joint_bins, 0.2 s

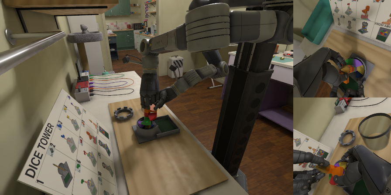R joints 32 -28 -62 107 -65 -50 143, 421 -25 128, 78 47 -42, 33 -87 -36, 35, tips 17 12 125, 15 81 126, 6 43 74, -10 40 66, -21 39 59. L joints 3 90 -105 82 79 -94 145, 452 3 170, -11 -23 -97, -42 -87 25, 20, tips 15 -28 124, 23 -63 125, 6 -61 126, -10 -40 63, -21 -39 57. Torso joints 630. Base. Camera 628 560 502, -27 -85 -46, -95 32 -4

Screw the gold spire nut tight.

128 128 128 128 128 128 128 54 128 128 128 128 128 128 128 128 128 128 128 128 128 128 128 132 129 127 135 121 135 106 13 128 128 128 128 128 128 128 128 128 128 128 127 129 127 127 128 128 128 128
